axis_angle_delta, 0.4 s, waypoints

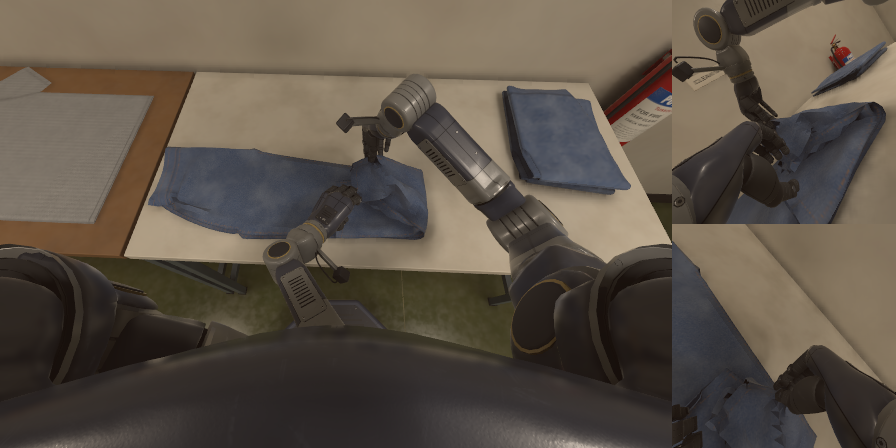R 517 -89 932, -16 -3 -99, 97 20 -17, 0, tips 13 41 125, 22 52 126, 1 51 125, -13 47 122, -28 49 109. L 384 -37 884, 47 -33 -82, -68 47 -57, 38, tips 15 -20 124, 21 -73 125, 4 -73 125, -12 -74 122, -28 -76 109. Base. Head 0 66. Camera 92 -2 1458, 41 0 -91, 0 -100 0

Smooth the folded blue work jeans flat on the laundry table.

right position: 0.0 0.0 0.0; rotation: -1.00 -0.10 -0.02 0.1; gripper: 0.0; thumb: 0.7 3.9 -2.2; index: -0.3 -2.3 -1.1; middle: 0.3 -1.1 -0.6; ring: 0.0 0.0 0.0; little: 0.0 0.0 0.0
left position: 1.5 -1.1 -1.2; rotation: 0.68 0.70 -0.21 2.5; gripper: 3.7; thumb: 0.0 0.0 -0.1; index: 0.0 0.0 0.0; middle: 0.0 0.0 0.0; ring: 0.0 0.0 0.0; little: 0.0 0.1 0.0
base: 0.0 0.0 0.0
